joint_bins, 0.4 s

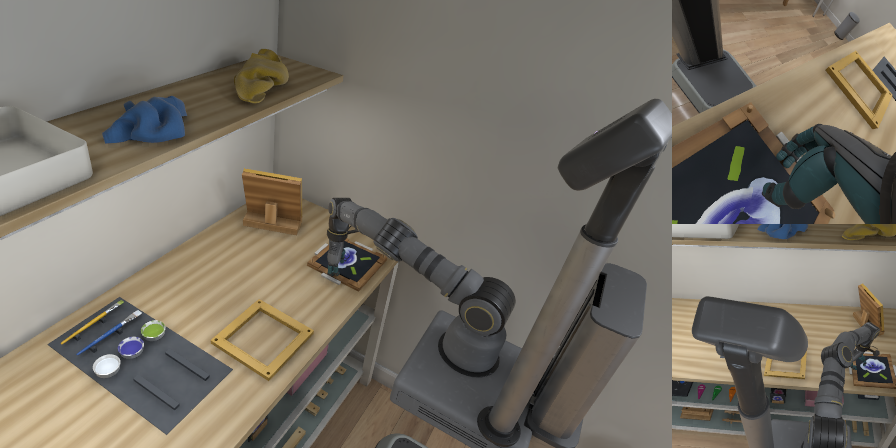R joints 2 75 -44 52 -127 -77 43, 537 -193 32, 0 -45 -89, -12 89 -45, 31, tips 12 17 104, 17 61 105, 3 61 105. Torso joints 582. Base. Camera 10 888 1049, 37 -73 -58, -85 -52 10

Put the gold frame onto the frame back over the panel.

130 124 130 128 130 121 126 97 128 128 128 128 128 128 128 128 128 128 128 128 128
